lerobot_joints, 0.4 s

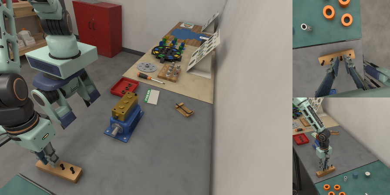R joints 56 40 3 100 -2 40 -149, 327 -410 67, 0 1 -100, -99 -12 0, 21. Torso joints 388. Base. Camera 651 -516 541, -22 73 -64, 92 37 10
{"j1.pos": 56.2, "j2.pos": 40.4, "j3.pos": 2.6, "j4.pos": 100.1, "j5.pos": -2.4, "j6.pos": 39.9, "j7.pos": -149.2, "grip.pos": 15, "t1.pos": 388.4, "forward.pos": 0.0, "left.pos": 0.0, "turn_left.pos": 0.0}

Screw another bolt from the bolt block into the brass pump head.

{"j1.pos": 56.1, "j2.pos": 40.6, "j3.pos": 2.6, "j4.pos": 100.1, "j5.pos": -2.5, "j6.pos": 39.6, "j7.pos": -149.2, "grip.pos": 5, "t1.pos": 388.4, "forward.pos": -0.1, "left.pos": 0.0, "turn_left.pos": 0.0}
